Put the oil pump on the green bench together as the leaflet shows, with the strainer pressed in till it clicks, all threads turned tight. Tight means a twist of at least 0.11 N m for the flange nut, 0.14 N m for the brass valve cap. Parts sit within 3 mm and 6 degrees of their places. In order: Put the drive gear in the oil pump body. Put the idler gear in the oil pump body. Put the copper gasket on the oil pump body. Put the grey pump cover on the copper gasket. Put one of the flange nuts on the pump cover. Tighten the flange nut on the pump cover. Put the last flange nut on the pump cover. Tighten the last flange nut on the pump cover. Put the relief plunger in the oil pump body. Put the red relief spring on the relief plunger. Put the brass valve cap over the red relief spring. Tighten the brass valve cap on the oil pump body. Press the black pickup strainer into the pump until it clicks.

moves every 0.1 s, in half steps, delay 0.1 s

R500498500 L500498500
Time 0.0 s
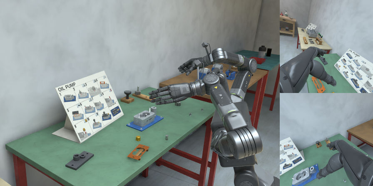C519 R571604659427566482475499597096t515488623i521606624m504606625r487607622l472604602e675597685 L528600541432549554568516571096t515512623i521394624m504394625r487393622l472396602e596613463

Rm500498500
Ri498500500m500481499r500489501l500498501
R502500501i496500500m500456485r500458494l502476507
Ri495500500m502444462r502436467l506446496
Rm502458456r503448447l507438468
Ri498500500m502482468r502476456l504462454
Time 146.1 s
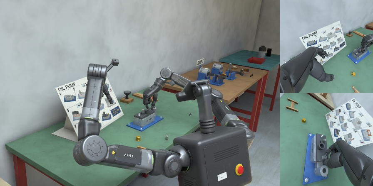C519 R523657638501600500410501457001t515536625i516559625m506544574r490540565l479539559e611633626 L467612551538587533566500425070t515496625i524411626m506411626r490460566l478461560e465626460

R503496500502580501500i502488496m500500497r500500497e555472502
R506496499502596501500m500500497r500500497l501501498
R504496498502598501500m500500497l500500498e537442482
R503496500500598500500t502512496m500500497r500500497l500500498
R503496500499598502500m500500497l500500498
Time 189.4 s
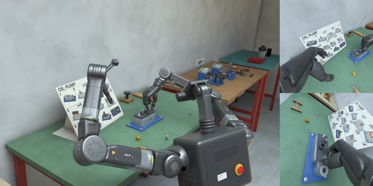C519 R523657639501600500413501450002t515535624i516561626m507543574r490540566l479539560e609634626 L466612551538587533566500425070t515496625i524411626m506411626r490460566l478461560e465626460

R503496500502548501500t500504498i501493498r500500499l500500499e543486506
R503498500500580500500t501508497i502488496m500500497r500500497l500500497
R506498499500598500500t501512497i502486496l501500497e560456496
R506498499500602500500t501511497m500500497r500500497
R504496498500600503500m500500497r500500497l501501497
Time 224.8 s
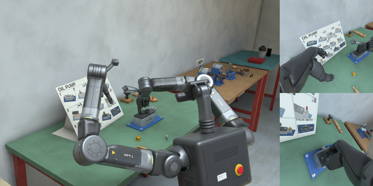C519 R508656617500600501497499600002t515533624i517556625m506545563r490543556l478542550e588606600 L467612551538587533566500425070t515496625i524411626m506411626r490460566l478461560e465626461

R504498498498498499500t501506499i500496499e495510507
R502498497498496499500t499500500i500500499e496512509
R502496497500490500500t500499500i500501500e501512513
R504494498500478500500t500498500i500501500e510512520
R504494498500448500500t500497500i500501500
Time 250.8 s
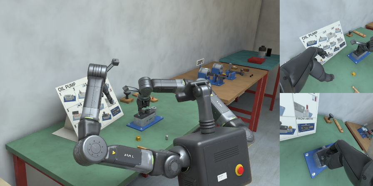C519 R508657617500600499496501600000t512536624i516557625m507544563r490542556l478541551e587614606 L467612551538587533566500425070t515496625i524411626m506411626r490460566l478461560e465626461

Rt502503499i500499499r500500501l500500501
R500496500500496500500t499500500i500501500m500499501r501499500l500499501
R500496500500488500500t500499500i500502500
R500494500500478500500t501499500i500502500
R501492498500450500500t502498500i500503500
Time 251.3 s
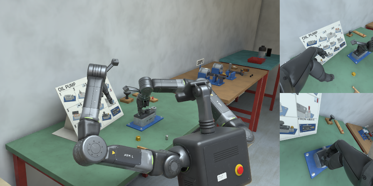C519 R507656617500600499491501600003t510534624i516559625m507544564r491542556l478541552e588614606 L466612551538587533566500425070t515496625i524411626m506411626r490460566l478461560e465626461

R501492498500420500500t502497499i500503500
R504494501500404500500e565526554
R504496501500402500500t500497500i499501500m500500501r500499502l501500501
R504496498499402502500t501498501i499502501m500500504r499499504l501498503
R501500498499402502500t502499501r499501505e534550539
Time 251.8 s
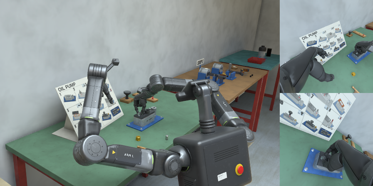C519 R507655617501600500426501567008t512530624i516562625m507544564r491541557l478541552e601618617 L467612551538587533566500425070t515496625i524411626m506411626r490460566l478461560e465626460

R502500501499402502500m500500508r499499506l500499505
R503500500500402500500t502500500i500501500
R503502500500402500500m499500505r500499504l500500503
R501504498499410502500
R501502498499440502500m500500502r500500502l501500502
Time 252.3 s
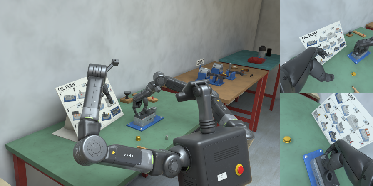C519 R507656617501600501401501487010t515529624i515565625m506544573r490540564l478539558e605632624 L467612551538587533566500425070t515496625i524411626m506411626r490460566l478461560e465626460

Rm500500501
Rr500500501
hold
hold
hold
R502500501
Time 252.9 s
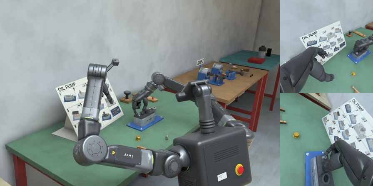C519 R507656617500600500405500469010t515529624i515565625m506544574r490540566l479539559e601636624 L467612551538587533566500425070t515496625i524411626m506411626r490460566l478461560e465626460

hold
hold
R503498500
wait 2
Rt500505500i500495500
R503498500500502500500
Ri500495500
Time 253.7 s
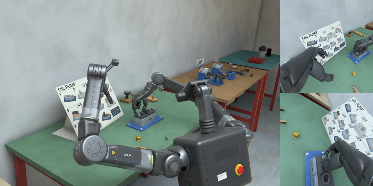C519 R507657617500600500405501469007t515531624i515563626m506544574r490540566l479539559e601636624 L467612551538587533566500425070t515496625i524411626m506411626r490460566l478461560e465626460

R503496500500502500500t500504500i501494500
R503496500500504500500t500504500i501494500
R503498500500506500500t500504500i500499500
R504498501500508500500t501504499i501495498
R504498501500518500500t501508497i502490496m500500498r500500497l500500498e507488500
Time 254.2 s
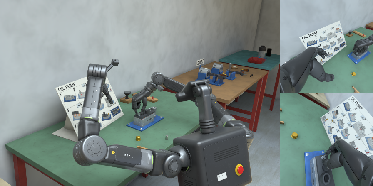C519 R507657617501600500404501473002t515535625i516560626m506544574r490540566l479539559e601636624 L466612551538587533566500425070t515496625i524411626m506411626r490460566l478461560e465626460

R503498500500548500500t501511496i502485495m500500497
R504498498500578500500i502486495m500500497r500500497l501500497
R504498498502594501500m500500497r500500497e516446487
R504498498502598501500t502511496m500500497r500500497l501501498
R503498500500598500500i502488496m500500497r500500497l500500498
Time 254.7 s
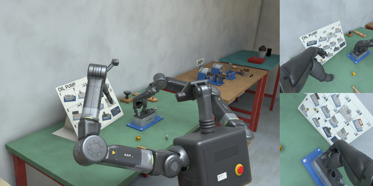C519 R507657617501600500405501530001t515535624i516558625m506544570r490540562l479539556e606628623 L467612551538587533566500425070t515496625i524411626m506411626r490460566l478461560e465626460

R503498500500598500500
R503498500500598500500m500500497r500500497l500500498e446452452
R503498500500598500500
R503498500500600500500
R501498498500592500500i501490496m500500497r500501498l500501498
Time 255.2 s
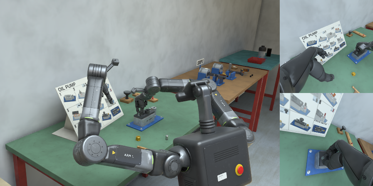C519 R508657617500600499462501592001t514534624i517557625m506544566r490540559l479540553e597616613 L467612551538587533566500425070t515496625i524411626m506411626r490460566l478461560e465626460

R501498498500560500500e450492460
Rt505513496i501491497
R503496500500504500500m500501498r500501499l500501499
hold
Rt504510498i501493498
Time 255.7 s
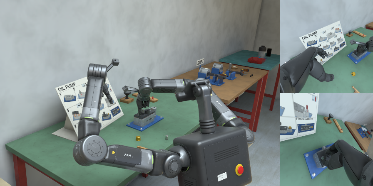C519 R508657617500600500497500600002t514534624i516557625m506545563r490541557l478541551e587613605 L467612551538587533566500425070t515496625i524411626m506411626r490460566l478461560e465626460

R500498500500498500500t501503499i500498499m500499501
R500498500500494500500t499500500i500501500m500499501r500499501l500499501
R501496498499488502500t500499500i500502500
R503494500497476500500t500499500i500502500
R503494500498442499500t501498500i500503500
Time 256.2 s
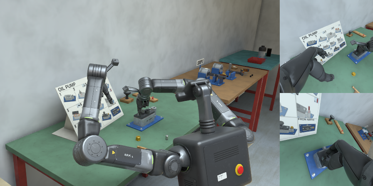C519 R507657617500600500491500600004t513532625i516558625m506544563r491540557l478541552e588613606 L466612551538587533566500425070t515496625i524411626m506411626r490460566l478461560e465626460

R503494500500408500500t500496500i499504500
R504496501499388502500e573530559
R503500500499384502500t500499500i499503500m500500502r500500502l501500502
R501502498499386502500t501500500i499503500m500500504l501498503
R501502498499394502500t502501500i500502500r500501505l501499505
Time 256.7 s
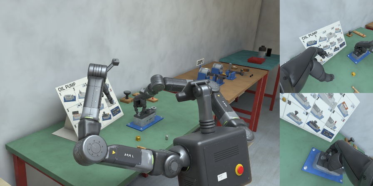C519 R507656617501600500419501558010t513528625i515563625m506544564r491540558l478541553e603619618 L467612551538587533566500425070t515496625i524411626m506411626r490460566l478461560e465626460

R502500501499430502500m500499507r500500504
R503498500499470502500l500500503
R502498497m500501504r499500502
Rm500500502r499500502l500500502
Rm500500502
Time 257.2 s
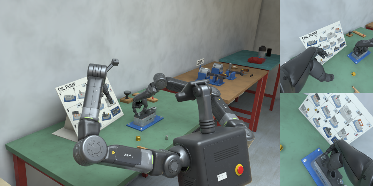C519 R507657617501600500402501520010t515529625i516565625m507544572r490540563l479539558e606629623 L466612551538587533566500425070t515496625i524411626m506411626r490460566l478461560e465626460

Rr500500502
Rt500506500i500496500
R504496498500502503500
R504494498500504503500i500495500r500500501
Rt500505500i500495500
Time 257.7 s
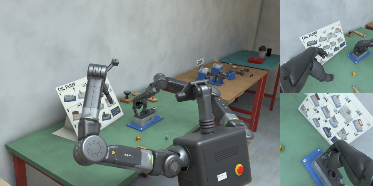C519 R507657617500600500402500521004t515533625i516561625m507543574r490540566l479539559e606629623 L466612551538587533566500425070t515496625i524411626m506411626r490460566l478461560e465626460

R503496500500502500500t500501500i500495500e500494497
R503498500500504500500t500503499i500498499e498490496
R503498500500508500500t501507497i501494497m500500499r500500499l500500499
R503500500500510500500t501512496i502490496m500500497r500500497l500500497
R504496498500530500500t501513496i502488496l501500497
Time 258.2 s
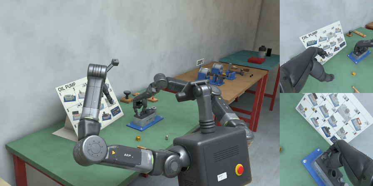C519 R507657617500600500403500526001t515535624i516559625m507543573r490540566l478539559e607627623 L466612551538587533566500425070t515496625i524411626m506411626r490460566l478461560e465626460

R504496498500566500500t501512496m500500497r500500497
R502498497500596500500m500500497r500500497l501501498
R502498497503612500500m500500497l501500498e444444448
R503498500501616498500t503511496m500500497r500500497l500500498
R503496500500616500500m500500497r500500497l500500498e414466431
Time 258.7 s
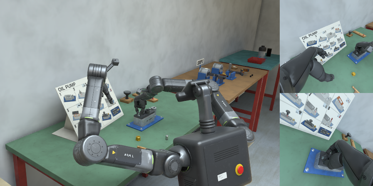C519 R508657617500600500444500583000t513536624i516558625m507544568r490540561l479540555e601618616 L467612551538587533566500425070t515496625i524411626m506411626r490460566l478461560e465626460

R503498500500598500500
R503496500503556500500i501490497m500500497r500501497l500501498
hold
R503496500500502500500
Rt505513497i502491497m500501498r500501499l500501499
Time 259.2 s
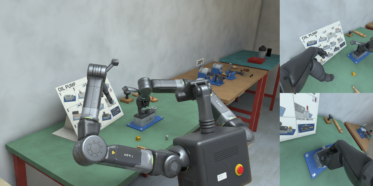C519 R508657617500600501496499600001t513534624i516557625m507544564r490541557l478541552e587613605 L466612551538587533566500425070t515496625i524411626m506411626r490460566l478461560e465626460

R503498500t503508498i501495498m500501499
R503498500500498500500t500501500i500499500m500500501r500500501l500500501
R503498500500494500500t499499500i499501500m500499501r500499501l500499501
R503496500500488500500t500498500i500501500
R503494500499470502500t500498500i500502500
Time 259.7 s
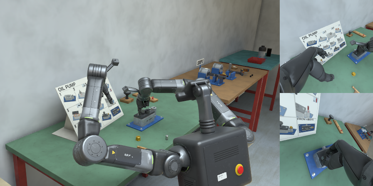C519 R508657617500600501494499600003t513533624i516559626m507544564r490541558l478541552e587613605 L466612551538587533566500425070t515496625i524411626m506411626r490460566l478461560e465626460

R503492500499438502500t500498500i500502500e547502534
R504492501500412500500t500497500i499504500
R504494501500402500500i499504500m500500502r500500502l501500501
R503498500500400500500t501498500m500500504l501498503
R500498500500398500500i500502500r500501504l501499505e545550544
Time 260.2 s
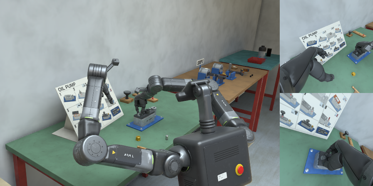C519 R508655617500600501434500576009t513529624i515563625m507544565r490540559l478540553e600616615 L467612551538587533566500425070t515496625i524411626m506411626r490460566l478461560e465626460

R501498498499398502500t502500500r500500504
R503498500499400502500t501500500m499498504r500500504l500500503
R502498501499400502500
R502500501499398502500m500499504r500500502l500500502e470552508
R501502498500398500500r500500502
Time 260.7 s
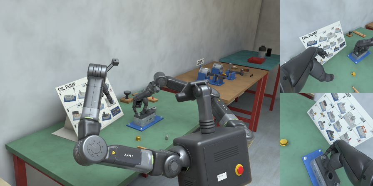C519 R507656617500600500400500494009t515529624i515565625m506541571r490541564l479539558e606631624 L467612551538587533566500425070t515496625i524411626m506411626r490460566l478461560e465626460

R501502498500400500500
R502504497500414500500m500501501
R503502500499450502500
Rm499501501
hold
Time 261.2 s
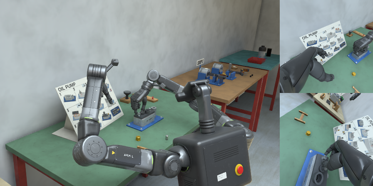C519 R507656616500600499426499433008t516530624i515565625m507542573r490541566l479539559e593638620 L466612551538587533566500425070t515496625i524411626m506411626r490460566l478461560e465626460

R504500501t499498500m500501501
Rm500501501
Rt498497500
Rt498498500
Rt499503500i500495500
R502500501
R502500501501502498500t499503501i500495500
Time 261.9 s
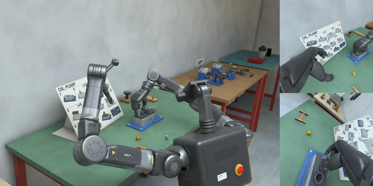C519 R507656616500600500425500433008t516531624i515564626m506544574r490541566l479539559e592638620 L467612551538587533566500425070t515496625i524411626m506411626r490460566l478461560e465626460

Rt499503501i500496500
R503496500500502500500t499503500i500499499
R503496500499504502500t500506500
R504498498500508503500t500503499i501496499
R504498498502512501500t500506498i501491498m500500498r500500499l500500499
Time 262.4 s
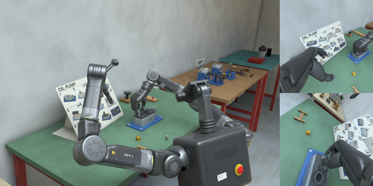C519 R507657617501600500424500435002t515535625i515561625m506544575r490541566l479539559e593638620 L466612551538587533566500425070t515496625i524411626m506411626r490460566l478461560e465626460

R504498498500534500500t501510496i502486496m500500497r500500497l500500497e526492511
R503496500500568500500t501512495i502485495m500500497l501500497
R504496501500592500500t502513496i502487496m500500497r500500497
R504498501500602500500m500500497r500500497l501501498e550456506
R504496501500602500500m500500497l500500498
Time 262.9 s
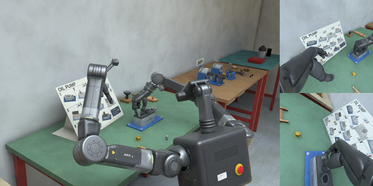C519 R507657617501600500404501473000t514536624i516559625m506544571r491541563l479539557e602635624 L467612551538587533566500425070t515496625i524411626m506411626r490460566l478461560e465626460

R503498500502600501500m500500497r499500497l500500498
R503498500500602503500m500500497r499500497l500500498
R503498500499602502500e474444464
R503498500500600500500m500500497r500501497l500501498
R503498500501602498500
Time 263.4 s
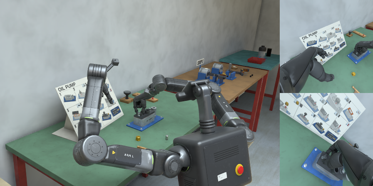C519 R507657617500600499420501560001t515535625i516558626m506544567r490540559l479540553e604620619 L467612551538587533566500425070t515496625i524411626m506411626r490460566l478461560e465626460

R503498500500602500500e427466441
R503498500500602500500m500501498r500501499l500501499
R503498500502576501500e437500458
R503498500500538500500
hold
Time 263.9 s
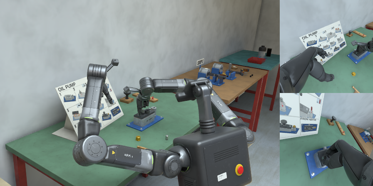C519 R507657617500600500492500600001t514535625i516557625m506545564r490542556l478541551e588613606 L466612551538587533566500425070t515496625i524411626m506411626r490460566l478461560e465626460

Rt505514495i502490496m500500499r500501499
hold
R503498500500498500500t502507498i501496499
R503498500500496500500t499500500i499500500m500500501r500499500
R502496501500492500500t499499500i499501500m500500501
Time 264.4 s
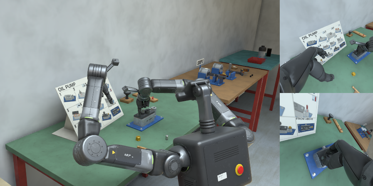C519 R508657617500600500497500600002t515534625i516557625m506545563r490543556l478542551e587614605 L467612551538587533566500425070t515496625i524411626m506411626r490460566l478461560e465626460

R503496500499486502500t499499500i499502500
R503494500499460502500t500499500i500503500
R503492500498428499500t500498500i500504500
R503494500500406500500t500495499i499505500m500500502r500500503l500499501e561518549
R503496500500400500500t501496499i499504500m500498506r500499504l501498505
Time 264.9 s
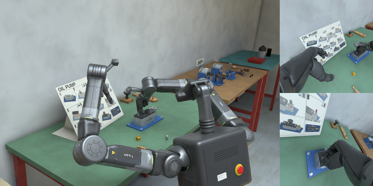C519 R507656617501600500468500595007t514531625i516561625m507545564r490542556l478542551e593615611 L466612551538587533566500425070t515496625i524411626m506411626r490460566l478461560e465626460

R501496498499398502500t501498499m500499504r500499507l500499504
R501498498499398502500t501500500m500499507l500499503
R501498498499398502500m500500505r500500503l500500502
R503498500499398502500t500501500m500500505r500500502e507554525
R503498500499398502500r500500502l501500502
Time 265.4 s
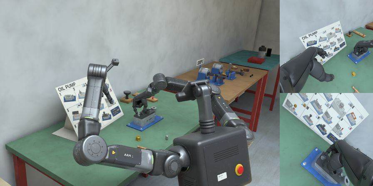C519 R507656617501600500406501533011t515528624i515565625m507544572r490540563l478540556e606626622 L467612551538587533566500425070t515496625i524411626m506411626r490460566l478461560e465626460

R501500498499400502500
R501504498500398500500r500500502l500500502
R500504500500398500500
R501502498499424502500
R504502498499462502500
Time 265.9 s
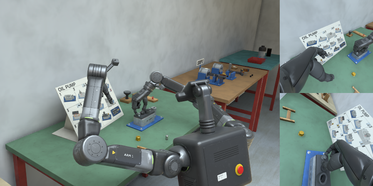C519 R507656617501600500416501446010t515529624i515565625m507544574r490540566l478540559e596638622 L466612551538587533566500425070t515496625i524411626m506411626r490460566l478461560e465626460

R506500502l501499501
Rt499499501
hold
R503500502503502500500t499503500i501495500
R503500502503504500500t499505500
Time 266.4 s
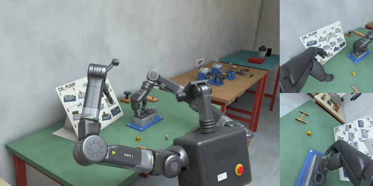C519 R507656616500600500426500433009t516530624i515565625m507544574r490540566l479539560e592638620 L467612551538587533566500425070t515496625i524411626m506411626r490460566l478461560e465626460

R503500502501504498500i501495500
Rt499504500i500499500
R504498501500502500500t499504500
R504498501500504500500t499504500
R503498500500508500500t500503499i501494498
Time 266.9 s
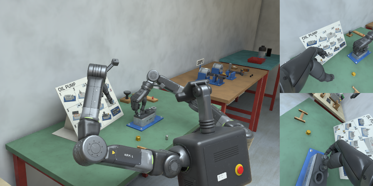C519 R507657617501600501424501435002t515536625i516562626m507544574r490540566l479539560e592638620 L466612551538587533566500425070t515496625i524411626m506411626r490460566l478461560e465626460

R503498500502512501500t501506498i502488497m500500498r500500497l500500498e509494504
R503498500502536501500t501510496i502485495m500500497
R504498501500570500500m500500497l501500497
R504498501500592500500t501511496m500500497r500500497l501501497e559474517
R504498501500600500500i502488496m500500497
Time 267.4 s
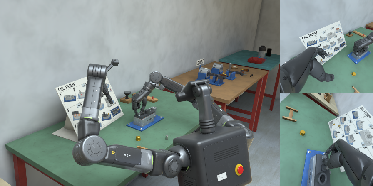C519 R507657617501600501409502458000t515537624i516560625m507544571r490540564l479539558e599637623 L466612551538587533566500425070t515496625i524411626m506411626r490460566l478461560e465626460

R504498501502602501500m500500497r500500497l500500498
R504498501500602503500m500500497r500500497l500500498
R504498501500600503500e491442474
R502498501500600500500m500500497r499501497l500501498
R502498501500602500500e453442452
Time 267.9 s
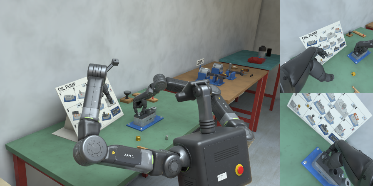C519 R508657617501600500411501545000t515536624i516559625m507544567r491540559l479540554e606624621 L467612551538587533566500425070t515496625i524411626m506411626r490460566l478461560e465626460

R502498501500602500500i501490497m500500497l500501498
R503498502500602500500
R504498501500602500500t502513496m500501498r500501499l500501499
R504498501500578500500
R503498500501538498500
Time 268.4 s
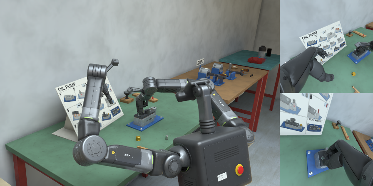C519 R508657617500600499480501598002t514534625i516557625m507544563r490541557l478541552e591614609 L466612551538587533566500425070t515496625i524411626m506411626r490460566l478461560e465626460

Rt504514495i501493497r500501499
R503498502500500500500
Rt504513496i501493498
Rt501507498i500497499
Rt499500500i500501500r500499500
R502496501500492500500t500499500
